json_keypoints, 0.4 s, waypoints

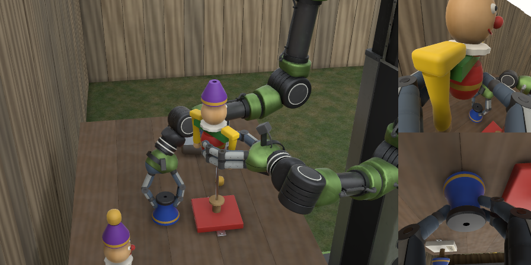R 549 -147 53, 9 37 -93, -97 22 0, 38, tips 0 -27 145, 12 28 146, -12 28 146. L 505 77 371, 60 -80 0, -80 -60 0, 48, tips 0 33 145, 12 -32 146, -12 -32 146. Base. Camera 936 952 991, -35 -78 -52, -91 41 0
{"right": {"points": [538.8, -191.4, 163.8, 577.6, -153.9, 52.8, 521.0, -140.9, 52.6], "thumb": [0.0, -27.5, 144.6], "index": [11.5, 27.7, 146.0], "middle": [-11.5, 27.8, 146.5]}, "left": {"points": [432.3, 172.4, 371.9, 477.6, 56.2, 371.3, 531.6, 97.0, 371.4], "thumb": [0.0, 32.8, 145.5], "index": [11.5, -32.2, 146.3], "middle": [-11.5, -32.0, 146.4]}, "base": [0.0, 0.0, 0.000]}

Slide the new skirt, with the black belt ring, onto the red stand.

{"right": {"points": [538.7, -191.4, 195.8, 570.4, -152.3, 84.8, 528.2, -142.6, 84.6], "thumb": [0.0, -13.4, 140.7], "index": [11.5, 16.8, 143.4], "middle": [-11.5, 15.9, 143.8]}, "left": {"points": [431.5, 171.6, 371.7, 484.0, 60.5, 371.2, 525.5, 92.6, 371.5], "thumb": [0.0, 18.1, 142.6], "index": [11.5, -19.6, 144.0], "middle": [-11.5, -19.5, 144.1]}, "base": [0.1, 0.0, 0.000]}
